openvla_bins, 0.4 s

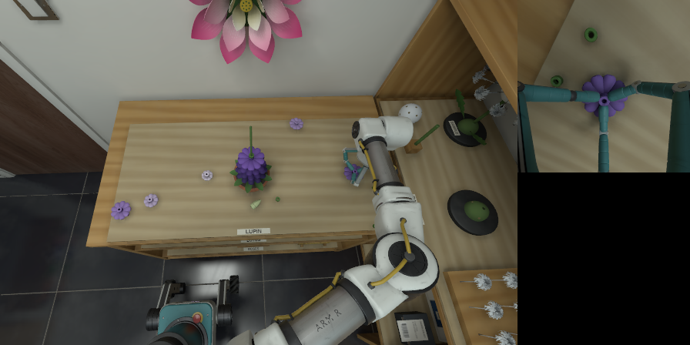R 352 7 910, -2 40 92, -99 12 -8, 13, tips 0 -13 166, 12 6 167, -11 6 167. Base. Camera 1587, 2 -40 -91

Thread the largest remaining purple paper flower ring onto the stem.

117 110 87 128 128 128 0 128 128 128 128 128 128 128 128 128 128 128 128
